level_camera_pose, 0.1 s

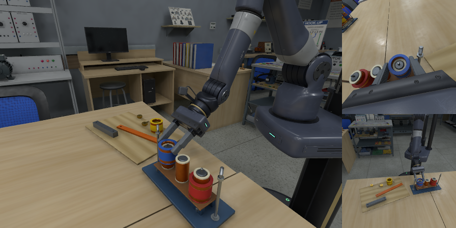R -5 287 450, -66 58 -48, -59 -1 80, 56. Base. Camera 1160, 0 39 92, 100 -1 0
R499572363434558452441499580056 B500500500

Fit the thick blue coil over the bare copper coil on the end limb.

R499577363434557452441499580047
